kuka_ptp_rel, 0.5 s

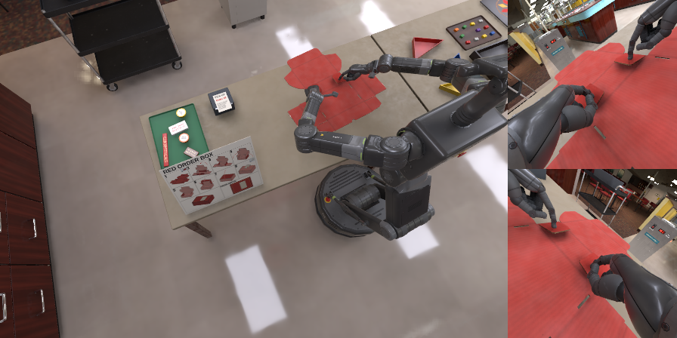R joints 55 36 -75 79 60 -33 22, 556 -112 21, -1 24 -97, 90 43 10, 0, tips 33 78 95, 27 100 125, 5 40 64, -10 37 58, -22 38 55. L joints 63 38 -90 82 56 -27 37, 550 115 22, 0 -24 -97, -91 39 -10, 0, tips 32 -78 94, 27 -102 124, 6 -40 64, -10 -38 59, -22 -38 54. Torso joints 350. Base. Camera -109 812 1309, 32 -14 -94, -46 -89 -3

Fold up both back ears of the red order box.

R: PTP_REL {A1 3.82, A2 5.46, A3 1.74, A4 12.19, A5 -6.38, A6 -12.24, A7 7.89}
R: SET_index({index_x 2.5, index_y 9.7, index_z -3.7})
L: PTP_REL {A1 4.64, A2 5.51, A3 2.27, A4 11.94, A5 -3.96, A6 -13.35, A7 5.29}
L: SET_index({index_x 1.7, index_y -8.1, index_z -3.1})
